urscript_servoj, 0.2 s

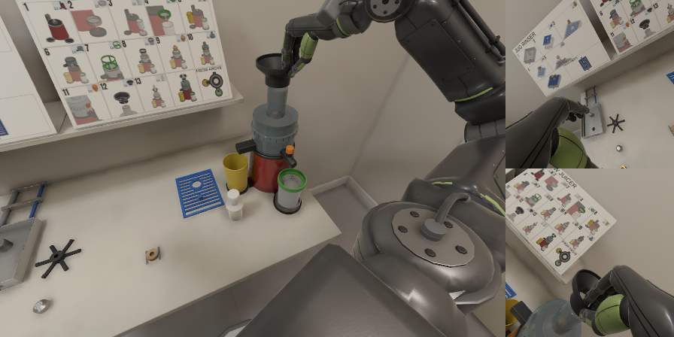R joints 81 96 -42 117 85 -74 25, 404 -434 427, 32 -3 -95, 95 -2 32, 0, tips 15 38 124, 20 53 126, 4 50 125, -13 50 122, -28 49 110. L joints 124 54 -83 118 91 -95 64, 413 193 423, 0 0 -100, -100 1 0, 96, tips 15 12 123, 21 -106 124, 4 -106 125, -13 -107 122, -28 -104 102. Torso joints 415. Base. Head -40 46. Camera 83 -53 606, 53 -45 -72, -64 -77 0
servoj([1.4094, 1.6786, -0.7257, 2.0478, 1.4915, -1.2868, 0.4308]) # right
rq_move(255) # right
set_thumb([0.015, 0.038, 0.124]) # right
set_index([0.020, 0.053, 0.126]) # right
set_middle([0.004, 0.050, 0.125]) # right
set_ring([-0.013, 0.050, 0.122]) # right
set_little([-0.028, 0.049, 0.110]) # right
servoj([2.1616, 0.9365, -1.4407, 2.0553, 1.5822, -1.6592, 1.1128]) # left
rq_move(0) # left
set_thumb([0.015, 0.012, 0.123]) # left
set_index([0.021, -0.106, 0.124]) # left
set_middle([0.004, -0.106, 0.125]) # left
set_ring([-0.013, -0.107, 0.122]) # left
set_little([-0.028, -0.104, 0.102]) # left
set_torso([0.415])
set_base([0.000, 0.000, 0.0000])
set_head([-0.6980, 0.7981])

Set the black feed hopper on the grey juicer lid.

servoj([1.5212, 1.6764, -0.8340, 2.0473, 1.4829, -1.2937, 0.4256]) # right
set_thumb([0.013, 0.060, 0.115]) # right
set_index([0.020, 0.038, 0.120]) # right
set_middle([0.004, 0.044, 0.122]) # right
set_ring([-0.012, 0.047, 0.120]) # right
set_little([-0.028, 0.050, 0.109]) # right
set_base([0.000, 0.000, 0.0001])
